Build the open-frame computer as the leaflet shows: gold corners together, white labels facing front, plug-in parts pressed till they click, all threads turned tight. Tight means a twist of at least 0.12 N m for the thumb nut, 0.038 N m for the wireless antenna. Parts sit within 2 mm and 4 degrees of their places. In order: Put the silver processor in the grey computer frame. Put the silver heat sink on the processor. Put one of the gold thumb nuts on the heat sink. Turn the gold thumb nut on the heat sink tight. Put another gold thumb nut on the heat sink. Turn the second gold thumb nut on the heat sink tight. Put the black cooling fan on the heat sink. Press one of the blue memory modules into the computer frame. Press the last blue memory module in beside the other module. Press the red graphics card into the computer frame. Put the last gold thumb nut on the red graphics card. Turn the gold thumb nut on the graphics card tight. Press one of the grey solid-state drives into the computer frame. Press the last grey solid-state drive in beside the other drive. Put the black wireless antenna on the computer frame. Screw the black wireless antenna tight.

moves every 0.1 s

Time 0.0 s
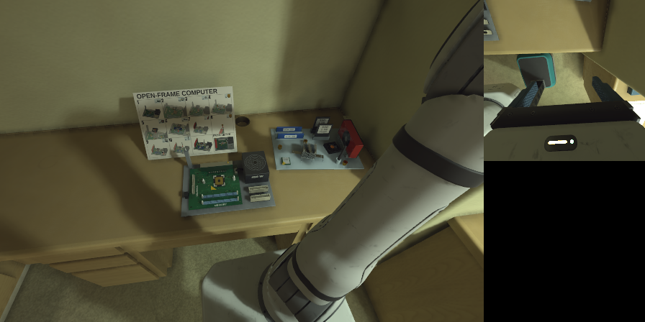C549 R613614342500600501598500519110e548515289

hold
R495496505
R488491512500501500500
R478493522500502500500
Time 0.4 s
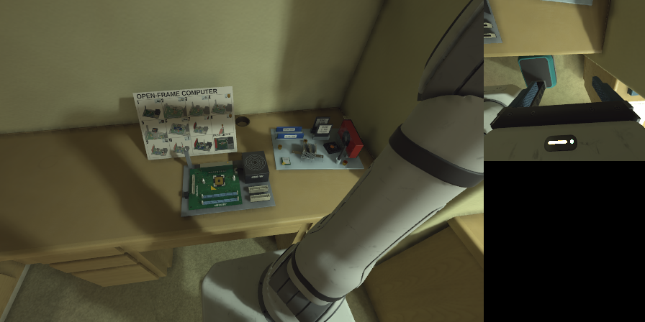C549 R610611346500600501598500517110e547515289

R468501531500503500460
R463509537500503500460
R462514538500503500460
R463516537500502500460
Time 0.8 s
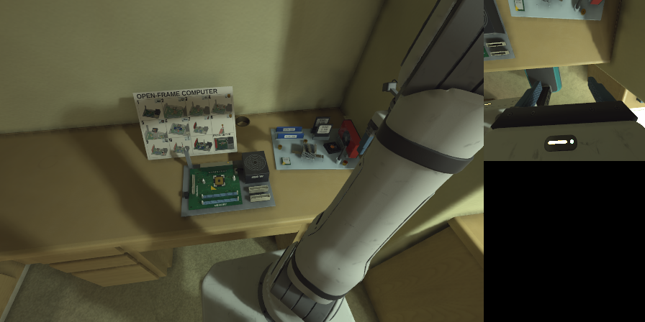C549 R594616362501600500599499513088e545515294

R463518537500502500460
R463520537500503501464
R464522536501503501500
R465523536501502500500
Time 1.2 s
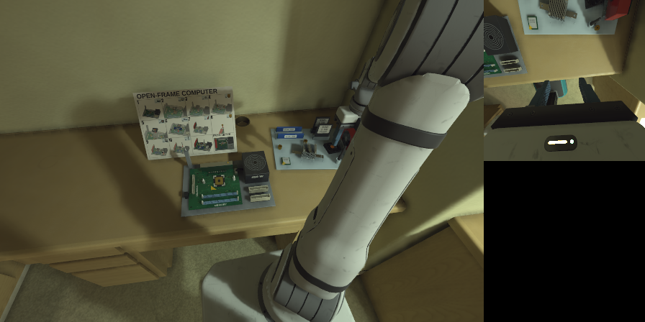C549 R578624377500600500600500509052e544518304

R464523536501502500500
R465524535500502500500
R466526534500502501500
R466528534501503501500
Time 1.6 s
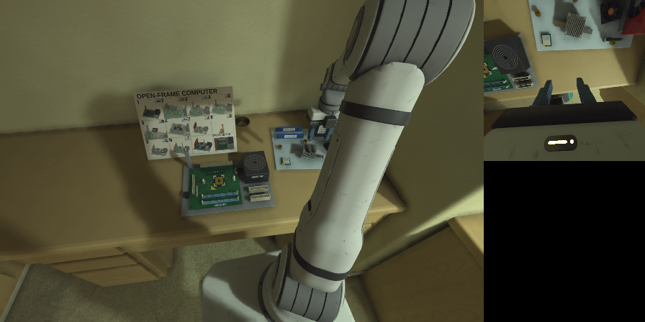C549 R563635392500600500600500506048e542523317

R466529534501503500500
R469530531501502500500
R474531527500502500500
R482527519
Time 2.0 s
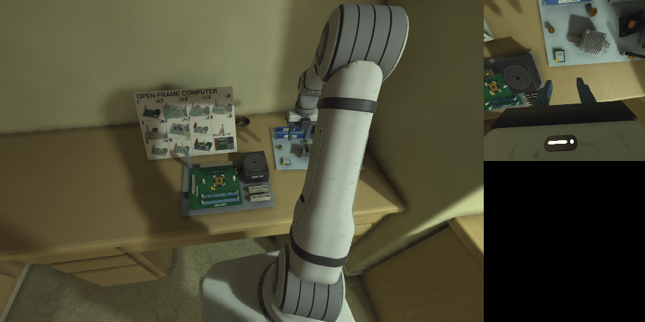C549 R550648405501600499600499502048e539531332

R489522511
R495513505
R498506502
R500501500
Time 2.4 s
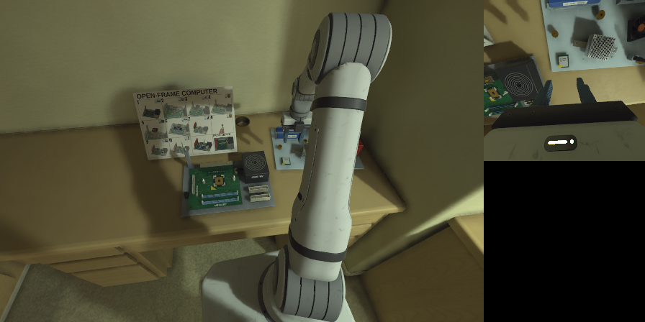C549 R548653407500600500600500502048e538535337

hold
hold
hold
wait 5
R500509502500501500500
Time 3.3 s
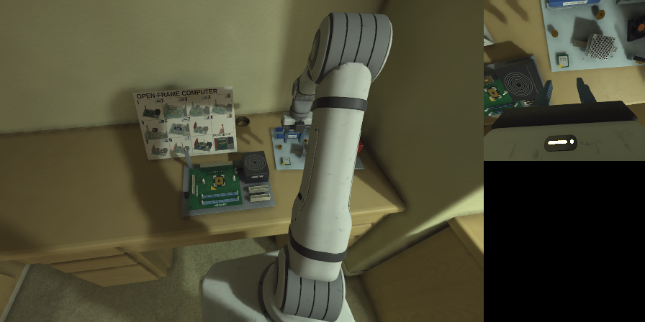C549 R548653407500600500600500502048e538535337

R499520504
R499534505
R499544505
R499545504500501501500
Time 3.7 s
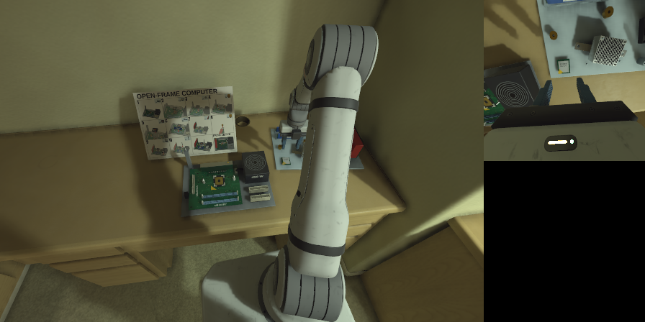C549 R548667409500600499600500501048e539542345

R499540504
R500529502
R499519501
R500509500
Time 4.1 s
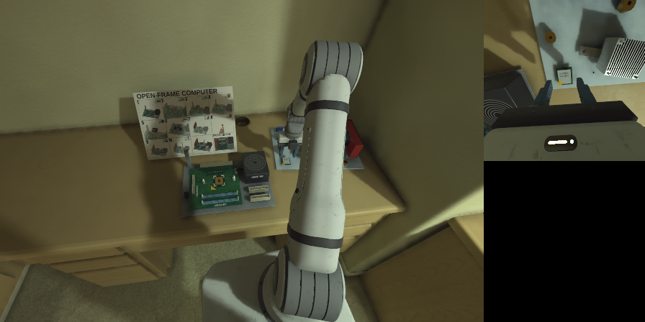C549 R548680410500600499600500500048e540550351

R500503500
hold
hold
hold
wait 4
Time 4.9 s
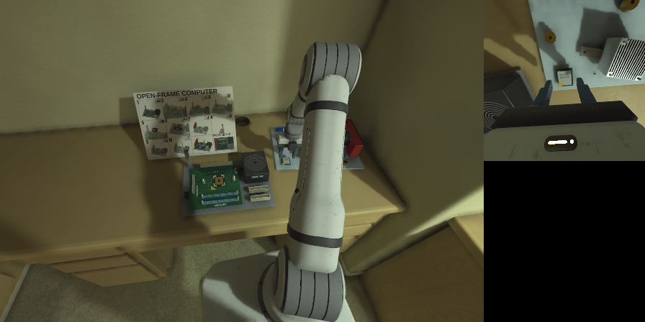C549 R548681410500600500600500500048e540551352

R500506500
R501512500
R501514499
R500512499
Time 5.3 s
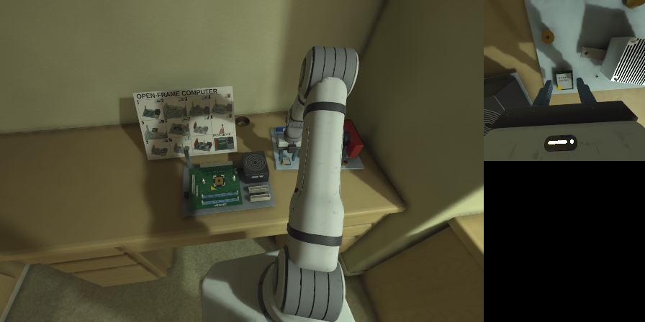C549 R548686410500600499600500500048e540553354

R500509500
R500506500
R500503500
hold
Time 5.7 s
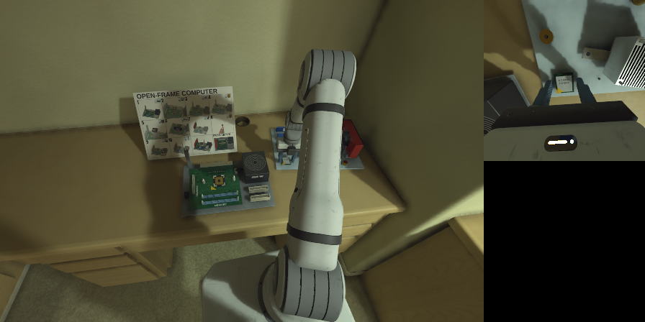C549 R548688410500600499600500500048e541555355

R500499500501500500460
R500499500501500500460
R500500500500500500460
R500500500500500500460
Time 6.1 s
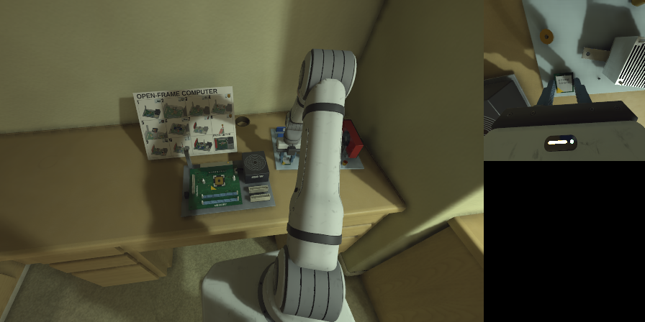C549 R548688410500600500600500500037e541555355

R500500500500500500463
hold
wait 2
R499489499
R498476499
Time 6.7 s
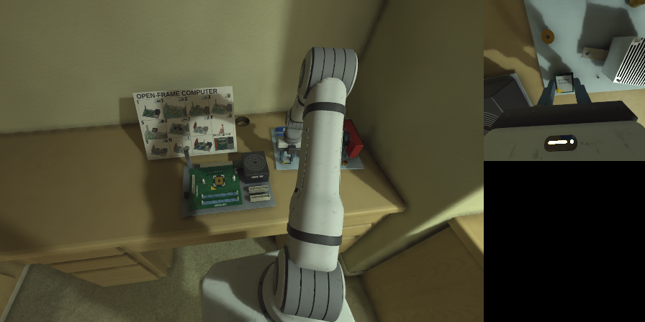C549 R547685410500600500600500500036e540554354

R491464496500499500500
R482458493
R470460490500498499500
R462467487
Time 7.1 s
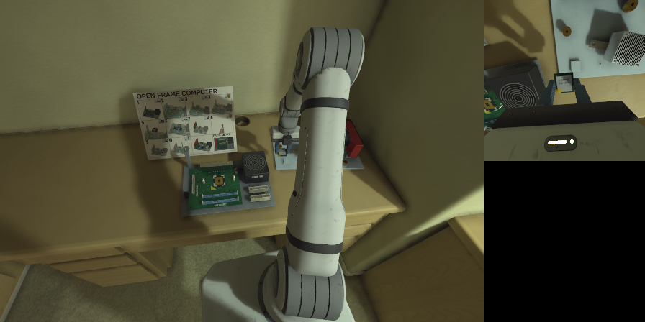C549 R538668406500600501600499503036e535542345

R456477484499498500500
R453485482499498501500
R450491482500498501500
R450496482500498500500
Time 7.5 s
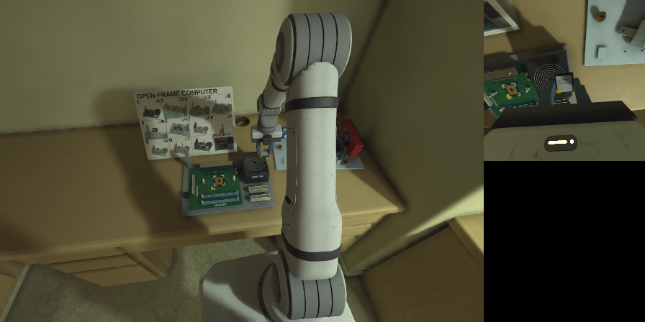C549 R517662399500600500600500505036e524535338

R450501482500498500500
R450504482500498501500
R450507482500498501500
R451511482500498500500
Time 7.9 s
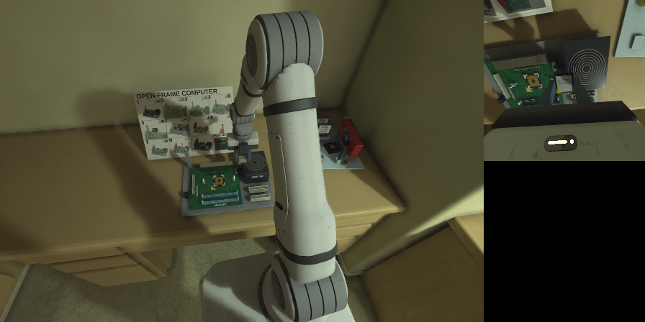C549 R495665391500600500600500508036e513534334

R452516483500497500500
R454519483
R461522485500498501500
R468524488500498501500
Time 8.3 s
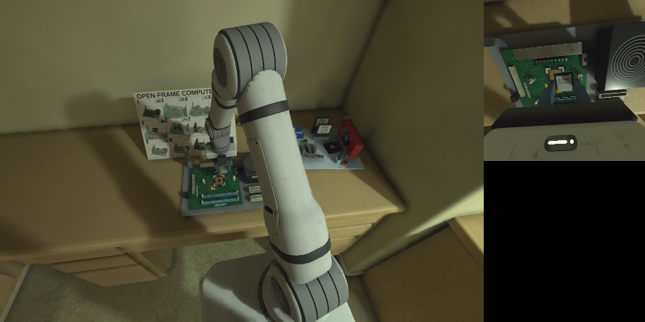C549 R477674384501600500599499512024e501538335

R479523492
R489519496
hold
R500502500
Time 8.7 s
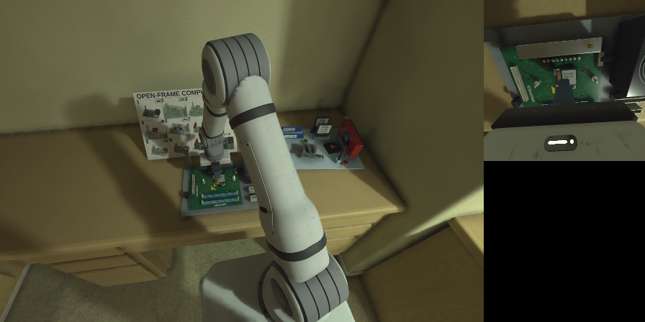C549 R472680382500600500599500512000e495543338

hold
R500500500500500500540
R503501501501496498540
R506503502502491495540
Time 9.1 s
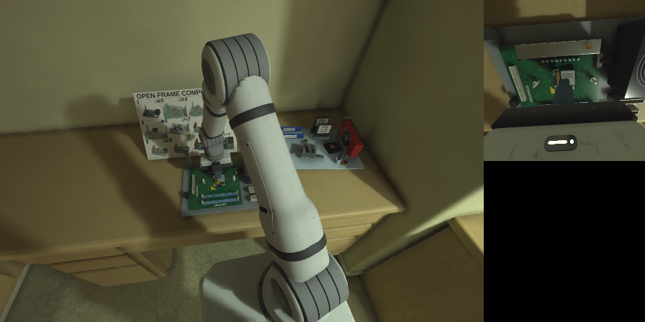C549 R473680382502600501599498516000e495543338

R507504502502490494540
R506503501501492495540
R504501501501495497540
R501500500501498499540
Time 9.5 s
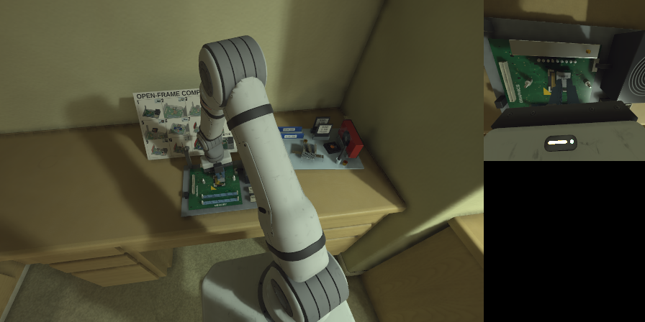C549 R475681383508600504596491526013e494544339

R500500500500500500540
hold
hold
hold
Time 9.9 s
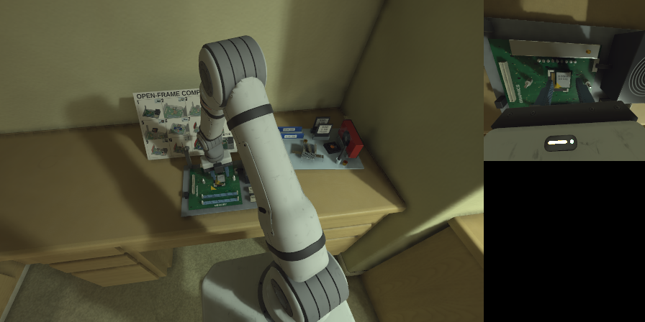C549 R475681383508600504596491526048e494544339

hold
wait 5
R501504499
R501508499500500499500
R501509499
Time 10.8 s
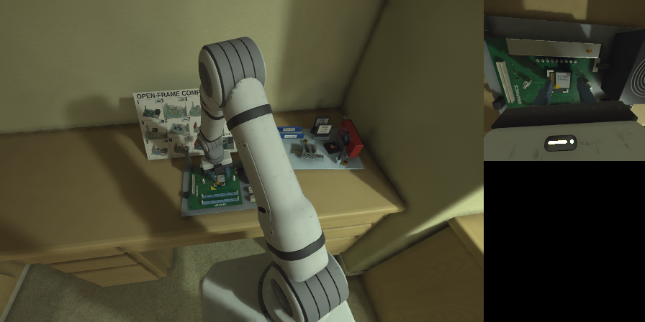C549 R476683383508600503596491526048e493545339

R500506500
R500504500
R500504500
hold
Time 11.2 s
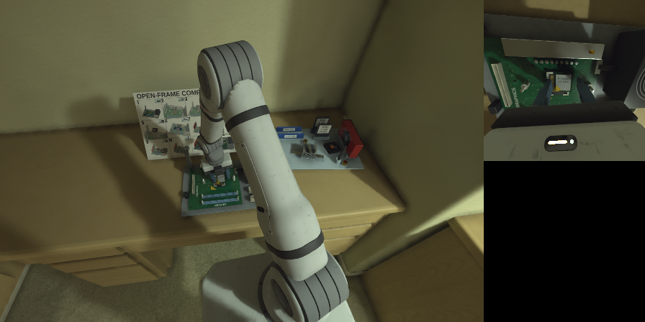C549 R476686383509600504596491526048e493547341

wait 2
R500500500500499500460
R500500500500499500460
R500500500500500500460
hold
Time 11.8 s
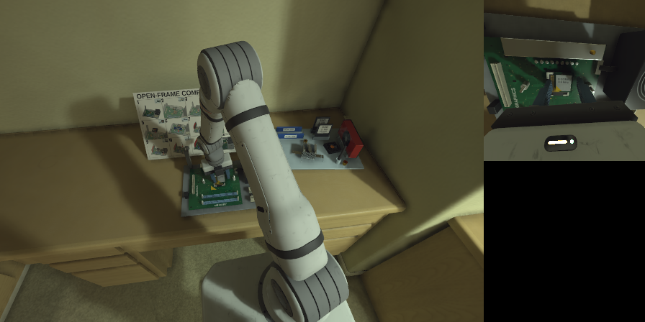C549 R476686383509600504596491527048e492547341

hold
hold
R500500499500500500460
R500500499500500500490
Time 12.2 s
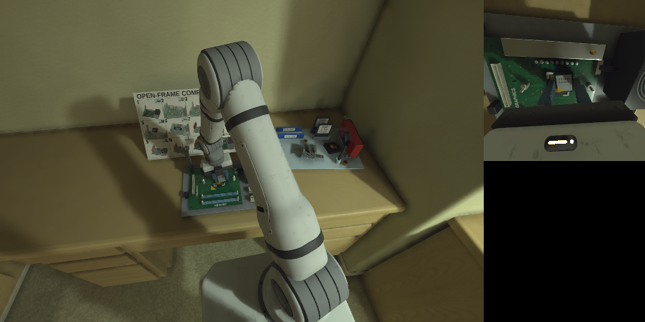C549 R476686383509600504596491527036e492547341

R500500500500500500490
R500500500500500500490
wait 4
R498496499500503502500
R496493497499507504500
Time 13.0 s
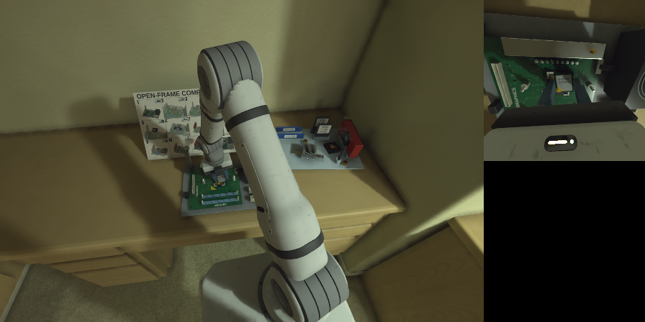C549 R475685382508600503597492525036e493546340

R494494495499509506500
R493497495498510507500
R496498497498507505500
R499499499
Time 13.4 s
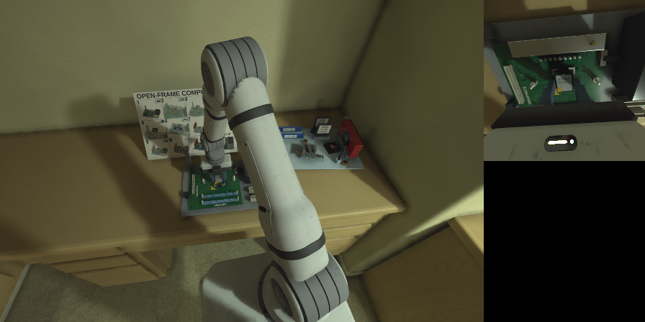C549 R473684381500600500599500512036e495545340

R500500500500500500500
hold
hold
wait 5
R500503500
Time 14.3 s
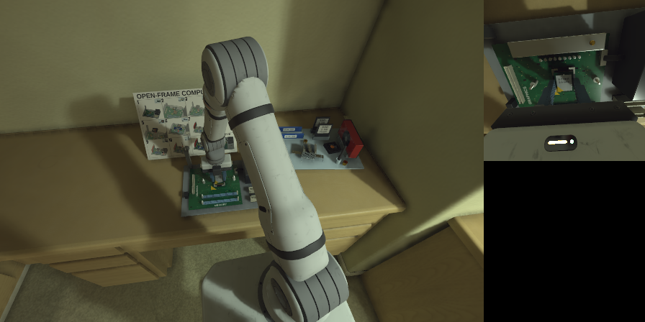C549 R473684381500600500599500512036e495545340

R500505500
R500506500
R500505500
R500504500
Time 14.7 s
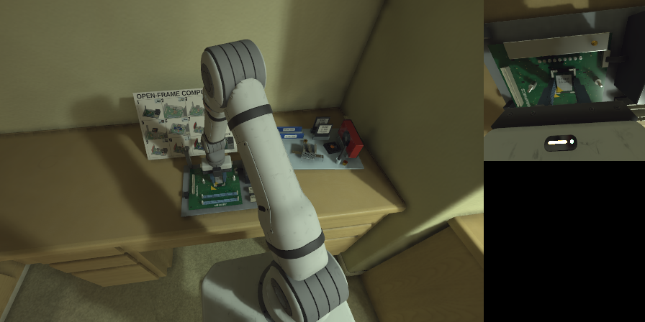C549 R473686381500600500599500512036e494546341

R500504500
hold
hold
R500502500
